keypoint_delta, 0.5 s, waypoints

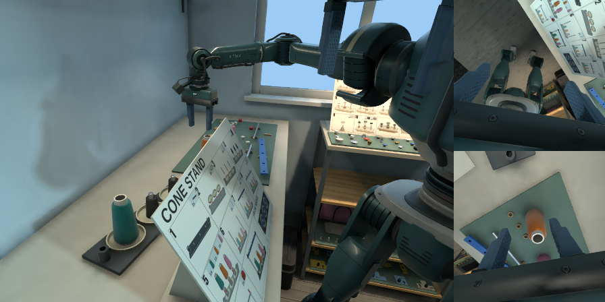R -81 288 823, 0 100 2, -88 -1 48, 58. L 161 38 304, 0 100 0, -46 0 89, 110. Base. Camera 1295, 1 42 91, 100 -3 0

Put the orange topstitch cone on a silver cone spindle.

R521529550506499496495499502 L500500500 B500500500
